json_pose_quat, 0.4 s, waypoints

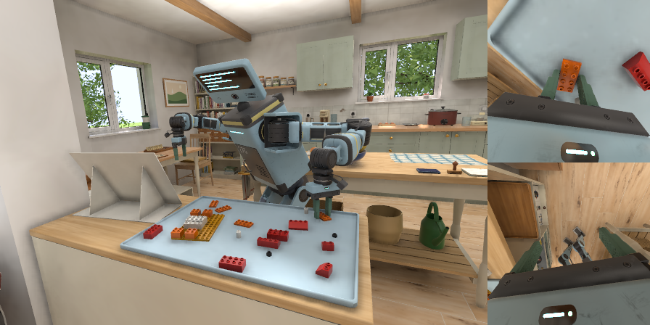R 408 -321 144, -1 0 -100, -57 -82 1, 110. L 97 565 18, 0 0 -100, 99 -17 0, 35. Base. Camera 712 1222 407, -42 -89 -21, -90 44 -5
{"right": {"position": [0.408, -0.321, 0.144], "rotation": [0.003, 0.954, -0.301, -0.004], "gripper": 0.110}, "left": {"position": [0.097, 0.565, 0.018], "rotation": [0.001, 0.763, 0.646, 0.002], "gripper": 0.035}, "base": [0.000, 0.000, 0.000]}

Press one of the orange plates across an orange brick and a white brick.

{"left": {"position": [0.097, 0.565, 0.023], "gripper": 0.000}}
